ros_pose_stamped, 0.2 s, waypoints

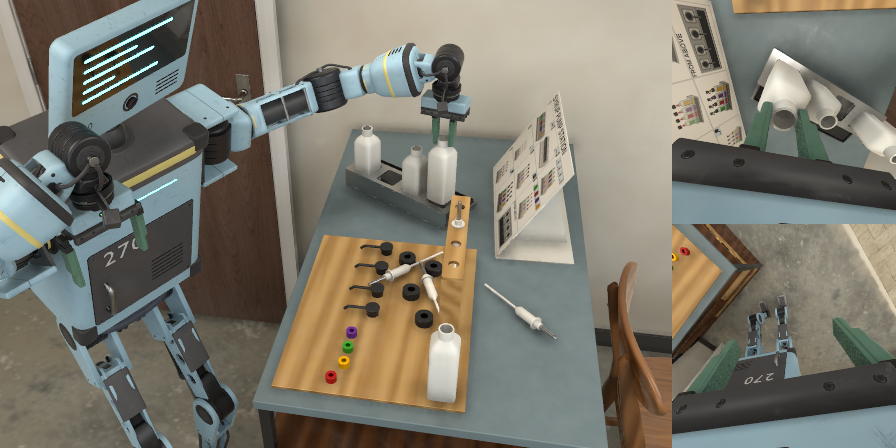R 318 -181 433, 0 0 -100, 0 -100 0, 110. L 339 738 245, 0 0 -100, -96 -27 0, 28. Base. Camera 1218 -591 1172, -55 58 -60, 74 67 -4
right_pose: {position: {x: 0.3177, y: -0.1813, z: 0.4327}, orientation: {x: 1.000, y: 0.000, z: -0.001, w: 0.001}}
right_gripper: {position: 0.1100}
left_pose: {position: {x: 0.3391, y: 0.7385, z: 0.2454}, orientation: {x: -0.798, y: 0.603, z: 0.000, w: 0.001}}
left_gripper: {position: 0.0284}
base: {forward: 0.0000, left: 0.0000, turn_left: 0.000}

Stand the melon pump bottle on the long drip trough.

right_pose: {position: {x: 0.3178, y: -0.1812, z: 0.4327}, orientation: {x: 1.000, y: 0.000, z: -0.001, w: 0.001}}
left_pose: {position: {x: 0.3403, y: 0.7394, z: 0.2414}, orientation: {x: -0.801, y: 0.599, z: 0.004, w: -0.002}}
left_gripper: {position: 0.0002}
base: {forward: 0.0002, left: 0.0001, turn_left: 0.000}
